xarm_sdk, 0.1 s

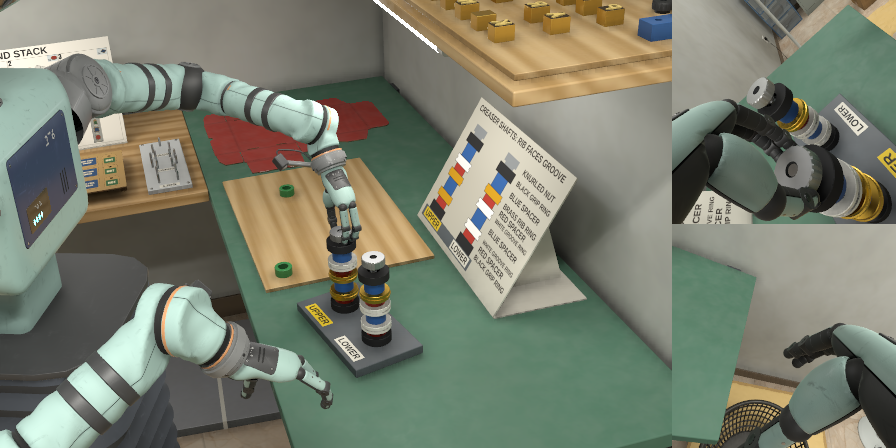R 441 -221 1057, 0 35 -94, 100 0 0, 81, tips 13 -10 103, 18 89 104, 3 90 105. L 448 309 981, 1 0 -100, -61 79 0, 32, tips 14 -13 104, 20 -59 106, 5 -58 105. Base. Camera 643 -1045 1765, -13 86 -49, 99 12 -6
right.set_servo_cartesian([440.5, -220.9, 1056.8, -179.9, -20.2, 89.7])
right.set_gripper_position(850)
right.move_thumb(12.6, -10.3, 103.3)
right.move_index(17.8, 89.0, 104.3)
right.move_middle(3.4, 89.6, 105.3)
left.set_servo_cartesian([448.3, 309.5, 980.8, -179.8, 0.3, -142.4])
left.set_gripper_position(342)
left.move_thumb(13.6, -13.3, 104.4)
left.move_index(20.2, -58.8, 106.1)
left.move_middle(5.5, -58.0, 104.9)
base.move(0.0, 0.0, 0.0)

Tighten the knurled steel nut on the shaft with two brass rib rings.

right.set_servo_cartesian([440.3, -220.6, 1056.9, -179.9, -20.2, 89.7])
left.set_servo_cartesian([447.4, 310.9, 981.3, -180.2, -0.1, -140.9])
left.set_gripper_position(187)
left.move_thumb(12.6, -17.3, 103.4)
left.move_index(20.2, -54.8, 105.1)
left.move_middle(5.5, -56.0, 104.0)
base.move(0.0, 0.1, 0.0)
